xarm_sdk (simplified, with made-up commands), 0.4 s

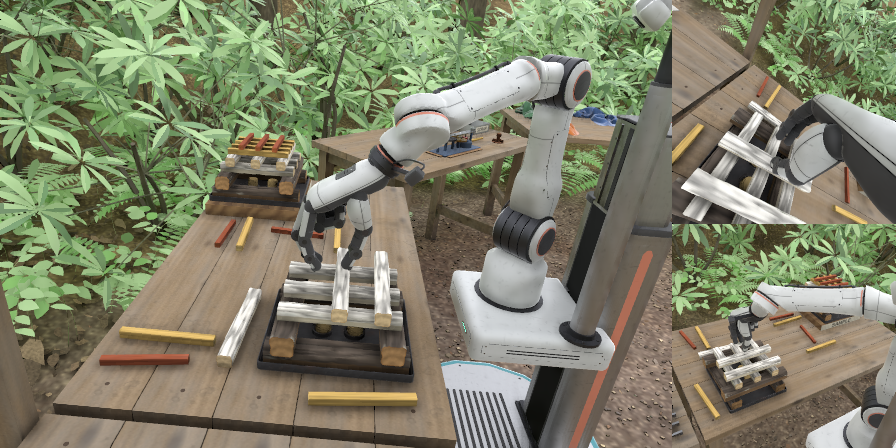R 514 295 171, -1 0 -100, 100 0 -1, 34, tips 21 39 176, 33 95 178, 9 95 177, -14 59 83, -31 57 76. Base. Camera 493 1058 600, 2 -91 -42, -100 -5 6
arm.set_servo_cartesian([513.9, 295.1, 171.4, -179.6, 0.1, 89.8])
arm.set_gripper_position(215)
arm.move_thumb(21.4, 39.3, 175.7)
arm.move_index(33.4, 95.1, 177.8)
arm.move_middle(9.2, 95.1, 177.0)
arm.move_ring(-13.9, 59.3, 83.4)
arm.move_little(-30.9, 57.3, 75.7)
base.move(0.0, 0.0, 0.0)

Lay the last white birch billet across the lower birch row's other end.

arm.set_servo_cartesian([603.9, 300.0, 167.2, -179.6, 0.0, 88.4])
arm.set_gripper_position(236)
arm.move_thumb(21.4, 36.8, 176.7)
arm.move_index(33.4, 95.9, 177.8)
arm.move_middle(9.2, 96.6, 178.0)
arm.move_ring(-13.8, 57.5, 92.4)
arm.move_little(-30.9, 56.7, 80.7)
